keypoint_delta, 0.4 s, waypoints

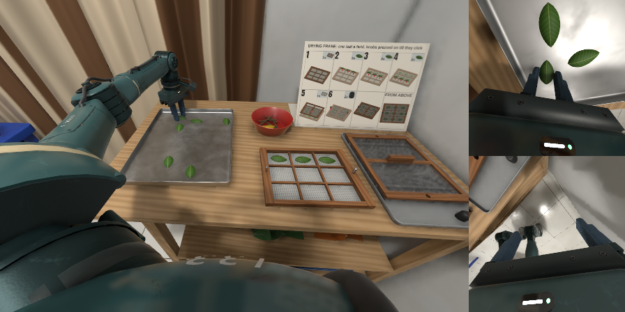R 511 278 58, 0 100 0, 85 0 -53, 110. L -228 391 648, 1 100 1, -47 1 -88, 29. Base. Head 32 44. Camera 408, 0 69 72, 100 0 0

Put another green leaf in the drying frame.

R500500501 L500496501502500503498500496 B500500500 E499500
